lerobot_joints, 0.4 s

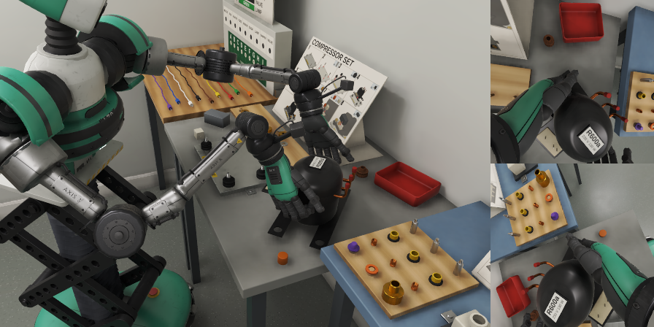R joints 54 6 -39 92 16 -96 151, 625 13 919, 58 61 -54, 10 -71 -70, 0, tips 65 96 80, 24 81 104, 5 87 111, -14 82 106, -31 68 91. L joints 77 39 -63 82 74 -74 115, 642 111 918, 11 -81 -57, -38 -57 73, 0, tips 64 -96 80, 24 -79 104, 5 -88 110, -15 -81 106, -31 -69 91. Torso joints 218. Base. Camera 667 -755 1485, -21 81 -55, 97 25 -1
{"right_j1.pos": 53.7, "right_j2.pos": 6.1, "right_j3.pos": -39.3, "right_j4.pos": 92.4, "right_j5.pos": 15.9, "right_j6.pos": -96.1, "right_j7.pos": 151.2, "right_grip.pos": 0, "right_thumb_x.pos": 64.6, "right_thumb_y.pos": 95.5, "right_thumb_z.pos": 79.8, "right_index_x.pos": 23.5, "right_index_y.pos": 80.8, "right_index_z.pos": 104.3, "right_middle_x.pos": 4.7, "right_middle_y.pos": 86.9, "right_middle_z.pos": 111.1, "right_ring_x.pos": -13.9, "right_ring_y.pos": 81.7, "right_ring_z.pos": 105.7, "right_little_x.pos": -31.4, "right_little_y.pos": 68.4, "right_little_z.pos": 90.9, "left_j1.pos": 77.0, "left_j2.pos": 39.3, "left_j3.pos": -62.5, "left_j4.pos": 82.2, "left_j5.pos": 74.1, "left_j6.pos": -73.8, "left_j7.pos": 115.4, "left_grip.pos": 0, "left_thumb_x.pos": 64.3, "left_thumb_y.pos": -95.5, "left_thumb_z.pos": 79.8, "left_index_x.pos": 23.5, "left_index_y.pos": -78.9, "left_index_z.pos": 103.9, "left_middle_x.pos": 4.7, "left_middle_y.pos": -88.2, "left_middle_z.pos": 110.4, "left_ring_x.pos": -14.5, "left_ring_y.pos": -81.4, "left_ring_z.pos": 106.0, "left_little_x.pos": -31.3, "left_little_y.pos": -68.9, "left_little_z.pos": 90.6, "t1.pos": 217.6, "forward.pos": 0.0, "left.pos": 0.0, "turn_left.pos": 0.0}

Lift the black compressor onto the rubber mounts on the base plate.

{"right_j1.pos": 54.6, "right_j2.pos": 4.6, "right_j3.pos": -39.1, "right_j4.pos": 92.1, "right_j5.pos": 15.8, "right_j6.pos": -95.3, "right_j7.pos": 152.1, "right_grip.pos": 0, "right_thumb_x.pos": 64.4, "right_thumb_y.pos": 96.2, "right_thumb_z.pos": 79.8, "right_index_x.pos": 23.5, "right_index_y.pos": 80.8, "right_index_z.pos": 104.3, "right_middle_x.pos": 5.2, "right_middle_y.pos": 66.3, "right_middle_z.pos": 104.3, "right_ring_x.pos": -11.7, "right_ring_y.pos": 57.8, "right_ring_z.pos": 97.7, "right_little_x.pos": -31.5, "right_little_y.pos": 68.4, "right_little_z.pos": 90.8, "left_j1.pos": 77.8, "left_j2.pos": 37.7, "left_j3.pos": -62.1, "left_j4.pos": 82.6, "left_j5.pos": 74.8, "left_j6.pos": -73.7, "left_j7.pos": 116.6, "left_grip.pos": 0, "left_thumb_x.pos": 64.4, "left_thumb_y.pos": -96.1, "left_thumb_z.pos": 80.0, "left_index_x.pos": 23.6, "left_index_y.pos": -79.9, "left_index_z.pos": 105.0, "left_middle_x.pos": 4.6, "left_middle_y.pos": -62.0, "left_middle_z.pos": 101.8, "left_ring_x.pos": -11.4, "left_ring_y.pos": -62.1, "left_ring_z.pos": 98.2, "left_little_x.pos": -31.3, "left_little_y.pos": -68.9, "left_little_z.pos": 90.6, "t1.pos": 219.1, "forward.pos": 0.2, "left.pos": 0.1, "turn_left.pos": 0.0}
